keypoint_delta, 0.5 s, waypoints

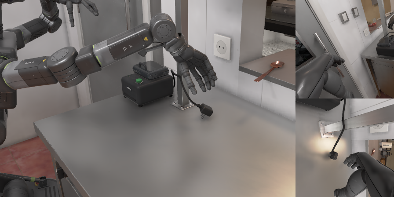R 132 440 965, 34 81 -48, 49 28 82, 76, tips 15 1 124, 21 92 125, 4 92 125, -13 92 122, -28 94 108. L -306 333 1549, 36 90 -24, -93 36 -5, 96, tips 15 12 123, 21 -106 124, 4 -106 125, -13 -107 122, -28 -104 102. Camera 1448, -3 43 90, 100 6 0

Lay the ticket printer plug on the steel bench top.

done
